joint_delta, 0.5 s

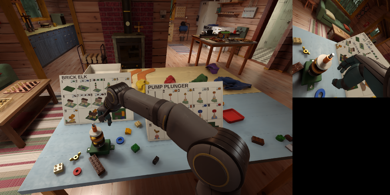R joints 14 15 55 87 -10 47 -4, 457 294 945, 0 0 -100, 71 71 0, 27, tips 13 20 104, 20 59 105, 6 59 105. Torso joints 365. Base. Head -5 34. Camera 28 151 1356, 83 -7 -56, -9 -100 0

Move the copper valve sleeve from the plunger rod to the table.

R381526483438407542626503t500499500i500502500m500502500 E501500
